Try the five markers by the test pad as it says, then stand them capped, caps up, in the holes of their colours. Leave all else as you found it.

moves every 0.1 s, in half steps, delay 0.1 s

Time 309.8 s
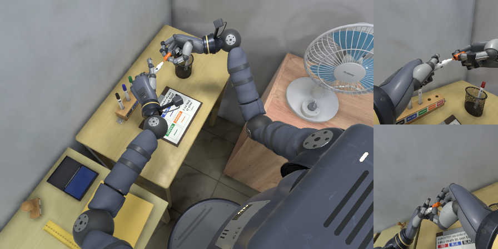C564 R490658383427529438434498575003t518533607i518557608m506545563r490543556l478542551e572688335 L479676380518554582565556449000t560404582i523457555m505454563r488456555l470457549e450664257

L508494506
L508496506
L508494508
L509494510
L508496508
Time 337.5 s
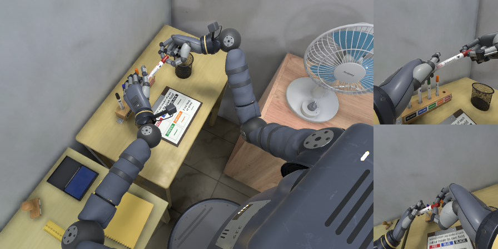C564 R489659382428545447438495579001t516534607i519557609m507545563r490543556l478542551e567689333 L474678374517556581566555448000t565405579i522442586m505441591r488445586l471449574e445663251

L527484524i500506489m500507488r500506488l500504491
Rt505524483 L525486522i500505489m500506488r500505488l501504491
L517490518i501500500m500499500r501500500l501500500
L512492513t498499500i500500499m500500499r500500499l501500500
L505496509t496498500i500500498m500500498r500500499
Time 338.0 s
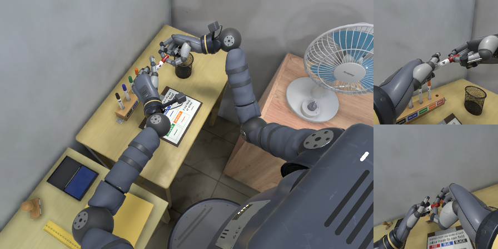C564 R489659382428545447438494579002t517534607i519557609m507545563r490543556l478542551e567689333 L481675380517557581565555448000t565405579i523452572m505450574r488454569l471455561e450662258

L502500506t495497499i500500497m500500497r499500498l499500499
Lt494497499i500500498m500500498r500500499
Li500500498m500500498r500500498l500500499
L500500500t496499499r500500499
Li500500498m500500498r500500498l500500499
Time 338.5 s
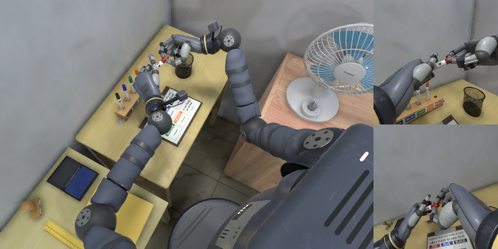C564 R489659382428545447439495579002t518534607i519557609m507545563r490543556l478542551e567689333 L481674382517557581566555448000t558401578i523451570m505449572r488453568l471454562e451662259

Lt497499500i500500498m500500498
Lt497499500i500500498m500500497r500500498l500500499
Li500500498r500500498l500500499e496492501
L503500495t499500500r500500499
L504500493m500500498r500500499
L506500492i500500498r500500499
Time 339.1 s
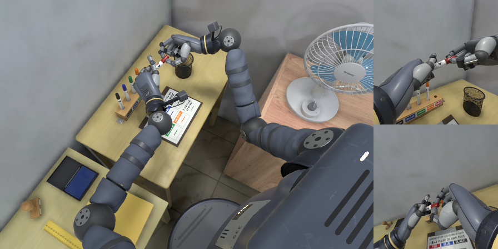C564 R489659382428545447438495579002t518534607i519557609m507545563r490543556l478542551e567689333 L481674381517557581566555448000t553400578i523452567m505450569r488453565l471454560e450661259

L507500494m500500498
Li500500498m500500498r500500498l500500499
Li500500498m500500497
Li500499497r500500498
Lm500499497r500500498l500500499
Lt501500500m500499498
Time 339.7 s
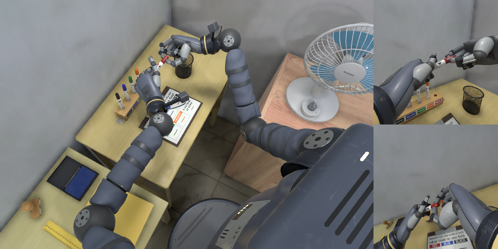C564 R489659382429545447438495578002t518534607i519557609m507545563r490543556l478542551e567689333 L482675380517557581566554448000t553400578i523450564m505451565r488453562l471454559e450662259

Lt503501500i500500506m500500507r500500508l500500506
Lt507503501i499496521m500495524r500494526l500497515
Lt508503502i500483531m500481536r500484533l499490522
Lt507503501i499483524m500481527l498485520
L499500498t504502501i500488511m500486513r500489511l498486513
L497500497t502501500i501493505m500492505r500493505l499490506
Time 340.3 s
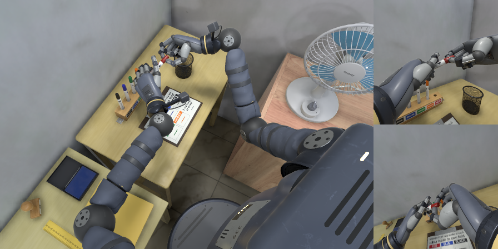C564 R489659382428545447438495578002t518534607i519557609m507545563r490543556l478542551e567689333 L482674380517557581566555448000t562403579i522438594m505437599r488441594l470446582e450662259

L490502492m500495503l500494503
L484506486l500501499
L473512476l500504498
R500500500502498499500 L463520469e472506464
R500500500501498498500 L456526460502500499500e469510454
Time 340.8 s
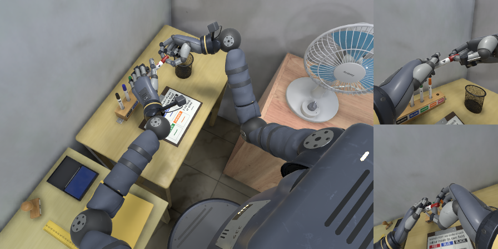C564 R489659382428545447438495579002t518534607i519557609m507545563r490543556l478542551e567689333 L479676377517557581566555448000t564404580i523431599m505429604r488434599l469438587e448663255

R501498502501496496500 L454530459501500498500e474516449
L459530461503498497500e481520451
R501500502501498498500 L467526468503498497500
R500500500 L478518479
L487508489
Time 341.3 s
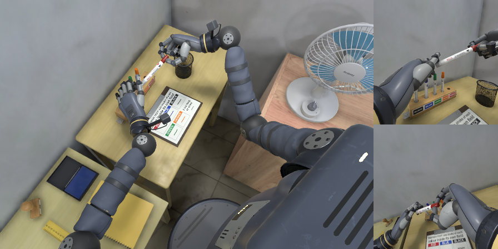C564 R489659383431547446436495577002t518534607i519557609m507545563r490543556l478542551e567688335 L468683367517555582567555450000t564404580i523431599m505429604r488434599l469440586e442667243

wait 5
R500500500
hold
hold
hold
L515488517500502500500i500509491m500511490r500510490l501508492
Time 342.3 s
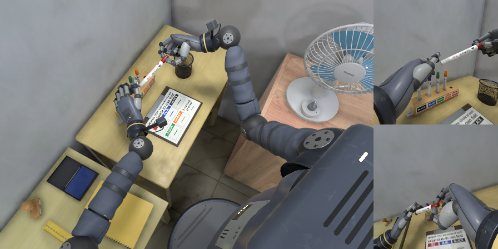C564 R489659383431548446436495577002t518534607i519557609m507545563r490543556l478542551e567688335 L466684366517555582567555450000t564404580i523431599m505429604r488434599l469440586e441668241

L528476534501504502500
L535470547501506502500i500508490m500510489r500509490l501507491e517480547
L537472546501506502500i500506490m500507489r500506489l501505491e517476549
L535474538i500506490m500506489r500505489l501504491
L530480527i499506490m500507488r500506489l500504491
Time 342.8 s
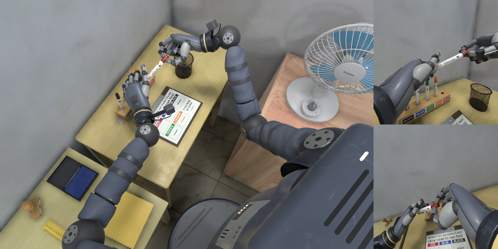C564 R489659383431548446436495577002t518534607i519557609m507545563r490543556l478542551e567688335 L474678376520555581564556447000t564404580i523443584m505443588r488447583l471450572e444664250

L527482524i500506489m500507488r500506488l500504491
L527486522i500506489m500506488r500505488l500503491
L522488519i501500500m500499500r500499500l500500501
L514492515t499499500i500500499m500500499r500500499l500499500
L505496509t497499500i500500498m500500498r500500499l500500499
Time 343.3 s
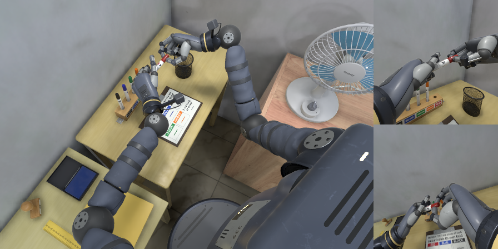C564 R489659383431548446436495577002t518534607i519557609m507545563r490543556l478542551e567688335 L481674382520555581564556447000t564404580i523451574m505450575r488453571l471455563e450662258

L502500506t496498499i499500497m500500497r500500498l500500499
Li500500496m500500496r500500497l500500499
Lt496498499i500500496m500500496r500500497l500500499
L500498500i500500495m500500495r500500496l500500498
Li500500495m500500495r500500496l500500498
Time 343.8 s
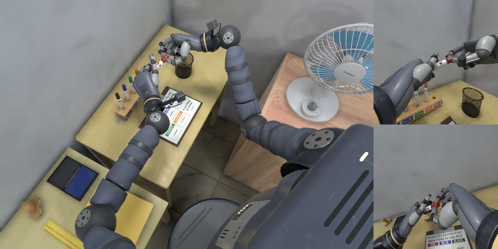C564 R489659383431548446436495577002t518534607i519557609m507545563r490543556l478542551e567688335 L481674383520554582564556447000t559402578i522452571m505450569r488453566l471454561e451663259

Li500500495m500500495r500500496l500500498
Lt501501501m500499496r500500496l500500498
Rt501519488i505479484 Lt504502501i501500495m500499495r500499496l500500498
Rt500507497i501492496 Lt506503501r500499497l500500498
Rt500499500i500501500 Lt505503501i500500495r500499497
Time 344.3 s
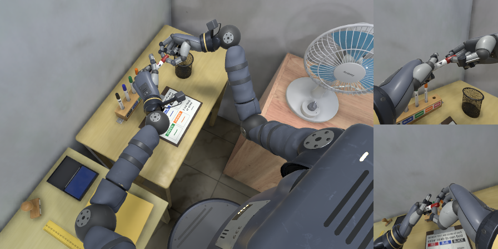C564 R489659383431548446436495577002t519534607i518557609m507545563r490543556l478542551e567688335 L481675383519555581564556447000t560402579i522454567m505451565r488453560l471454558e451662259

Rt500498500i500502500 Li500500495m500499495r500499496l500500498
R499502498496498501500t500497500i500504500 Li500499495
R497504495488492507500t500496500i500504500 Li500499496r499499496l500500498
R494504493478484512500t499492500i499509499m500499505r500498504l501498503 Li500499496m500499496
R492504492473480515500t499496499i499507499m500498507r500499503l500499503 Lr500499497
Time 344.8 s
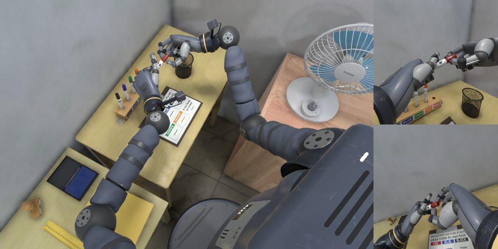C564 R489659382432542440433498574009t519529607i518561609m507545563r490543556l478542551e566688335 L481674383520554582564556447000t563403578i522456562m505451563r488454557l471454555e451662259

R492504492473482515500t499499499i499504499m500498507r500498506l500499504 Li500499497m500499496r500499497l500500499
R494502493482488511500m499500506r500499504 Li500499497
R497500495491492505500r500500504 Lr500499497
R499500498m500501503r500500502l500500502 Li500499497m500499496l500500499
Rr500500502 Lr500499497
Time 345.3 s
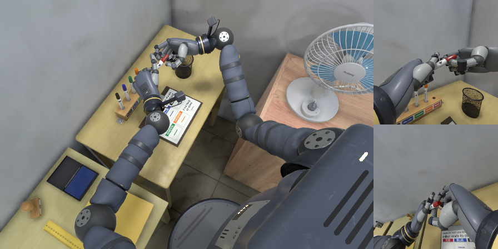C564 R487659379437524426424503565013t518527606i517567608m506543573r490541563l478540556e563687335 L481674383520555581564556447000t563403578i522457558m505452563r488455556l471454554e451662259

R502500499500500500500r500500502
Rr500499502l501499503 Lm500499496l500500499
R500500500 Lt500502504i501499497r500500498
Lt498504507
hold
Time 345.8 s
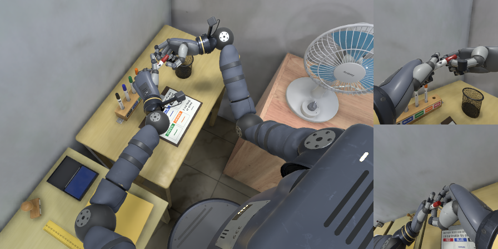C564 R487659380437524426424503565014t518527606i517567608m506543574r490540566l479539560e563687335 L481674383520555581564556447000t564404580i523457555m505453563r488455555l471455553e451662259

Lt497501504i500499499
Lt498500501
hold
Lt497499501i500499500
hold
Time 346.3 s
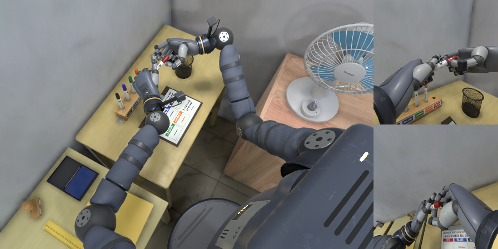C564 R487659380437524426424503565014t518527606i517567608m506543574r490540566l479539560e563687335 L481674383520555581564556447000t562406583i523457555m505453563r488456555l471455553e451662259

hold
hold
R500500500497500503500t500505500i501495500
R500500500495500505500
Ri501495500
R500500500i500495500
